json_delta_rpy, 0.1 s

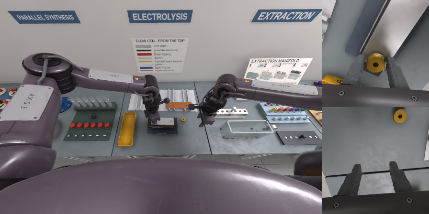R 394 -231 970, 0 0 -100, 100 0 0, 46. L 418 44 945, 0 0 -100, -93 -38 0, 37. Base. Head 0 57. Camera 126 -2 1545, 54 0 -84, 0 -100 0

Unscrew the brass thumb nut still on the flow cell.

{"left": {"position": {"x": 0.2, "y": 0.0, "z": -0.5}, "rotation": {"roll": 0.0, "pitch": 0.0, "yaw": -11.9}}}
